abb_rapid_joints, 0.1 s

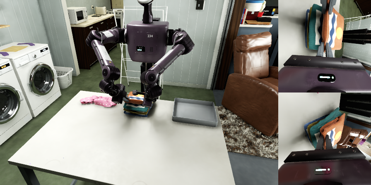R joints 100 11 -128 64 -67 66 60, 472 -52 902, -58 34 -74, -78 2 63, 7. L joints 99 9 -129 61 -71 68 52, 474 62 902, -60 -34 -73, -78 3 63, 7. Torso joints 705. Base. Camera 1385 239 1513, -84 -20 -51, -22 98 -1
T_ROB_R: MoveAbsJ [99.9,10.5,-127.7,63.5,-67.1,66.4,59.9], vmax, fine, tool0;
T_ROB_R: g_MoveTo 7.3;
T_ROB_L: MoveAbsJ [99.4,9.5,-129.1,60.6,-71.0,68.4,51.8], vmax, fine, tool0;
T_ROB_L: g_MoveTo 6.6;
Set_torso [704.6];
Set_base [0.0,0.0,0.0];

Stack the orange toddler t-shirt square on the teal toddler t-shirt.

T_ROB_R: MoveAbsJ [99.5,10.0,-128.2,62.6,-66.8,66.7,59.6], vmax, fine, tool0;
T_ROB_R: g_MoveTo 5.9;
T_ROB_L: MoveAbsJ [99.0,8.6,-130.0,59.3,-70.6,69.1,51.5], vmax, fine, tool0;
T_ROB_L: g_MoveTo 6.1;
Set_base [0.2,0.0,0.0];
